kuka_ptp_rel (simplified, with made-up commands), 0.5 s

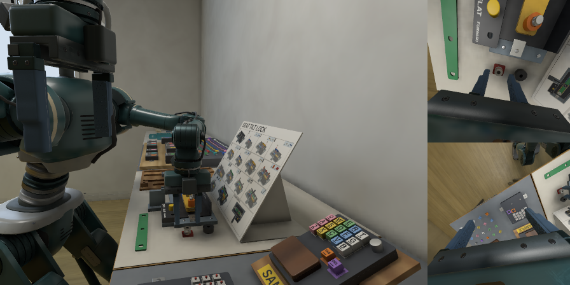R joints 10 121 3 102 123 -96 12, 334 -448 297, 0 0 -100, 0 100 0, 110. L joints 81 -3 -88 83 80 -90 14, 396 -107 44, 0 -1 -100, 95 31 0, 40. Torso joints 344. Base. Camera 518 -736 332, -9 99 -15, 100 9 1

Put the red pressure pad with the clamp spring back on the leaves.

L: PTP_REL {A1 -1.57, A2 0.12, A3 -1.22, A4 -0.24, A5 -1.42, A6 1.36, A7 -0.15}
